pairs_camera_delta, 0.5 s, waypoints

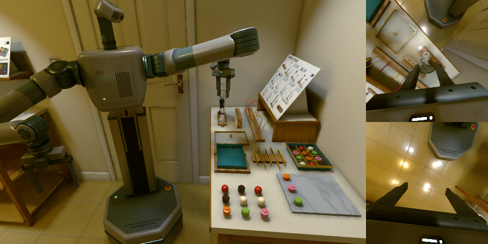R -484 252 801, 6 89 45, 98 -14 14, 128. L 248 -169 1276, 9 86 50, -73 -29 61, 52. Base. Camera 635, -6 -89 -45

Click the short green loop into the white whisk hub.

R: position x=+0 y=+0 z=+0 rotation rx=+0.0 ry=+0.0 rz=+0.0 | L: position x=+1 y=+27 z=+14 rotation rx=+1.2 ry=+0.5 rz=-0.4 grip=-10 | base forward=+0 left=+0 turn_left=+0.0
